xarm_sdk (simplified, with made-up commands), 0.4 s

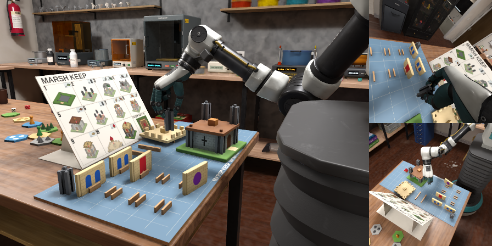R 522 -317 162, 1 -1 -100, 77 64 0, 18, tips 15 30 124, 24 63 125, 6 63 125, -10 43 56, -22 42 51. Base. Camera 128 390 357, 42 -87 -27, -90 -44 0
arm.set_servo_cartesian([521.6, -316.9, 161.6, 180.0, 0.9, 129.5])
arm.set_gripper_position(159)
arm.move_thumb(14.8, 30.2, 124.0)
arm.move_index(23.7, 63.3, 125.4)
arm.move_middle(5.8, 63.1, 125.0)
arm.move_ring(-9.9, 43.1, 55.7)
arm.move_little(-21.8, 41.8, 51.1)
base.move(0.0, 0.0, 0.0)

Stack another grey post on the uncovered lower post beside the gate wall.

arm.set_servo_cartesian([467.4, -355.9, 169.2, 179.9, 0.1, 147.7])
arm.set_gripper_position(29)
arm.move_thumb(16.5, 51.2, 117.2)
arm.move_index(21.9, 52.1, 121.7)
arm.move_middle(5.4, 52.7, 120.9)
arm.move_ring(-10.2, 42.5, 55.7)
arm.move_little(-21.2, 41.3, 51.2)
base.move(0.0, -0.1, 0.0)
